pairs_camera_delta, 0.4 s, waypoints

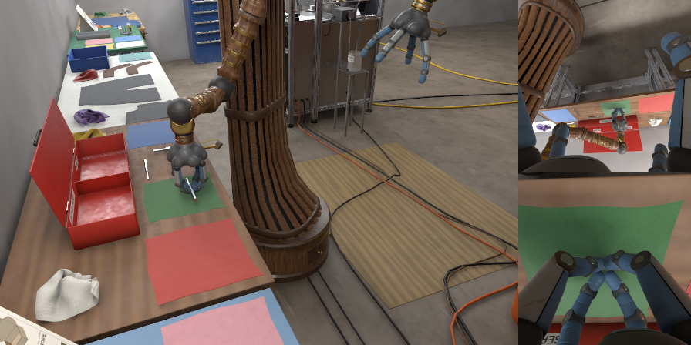R -234 52 1330, 3 86 51, -44 47 -77, 10, tips 0 -14 176, 14 -4 176, -3 15 176, -16 3 176. L 448 -362 1291, -31 83 46, 73 52 -44, 195, tips 0 110 179, 146 0 157, 0 -110 179, -146 0 157. Base. Camera 1599, -3 -86 -51

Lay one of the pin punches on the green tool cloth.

R: position x=+0 y=+8 z=+5 rotation rx=+0.0 ry=-0.1 rz=+0.0 grip=-10 thumb thumb_x=+0 thumb_y=+6 thumb_z=-4 index index_x=-12 index_y=+4 index_z=-8 middle middle_x=+3 middle_y=-12 middle_z=-7 ring ring_x=+12 ring_y=-3 ring_z=-7 | L: position x=+0 y=+0 z=+0 thumb thumb_x=+0 thumb_y=+0 thumb_z=+0 index index_x=+0 index_y=+0 index_z=+1 | base forward=+0 left=+0 turn_left=+0.0
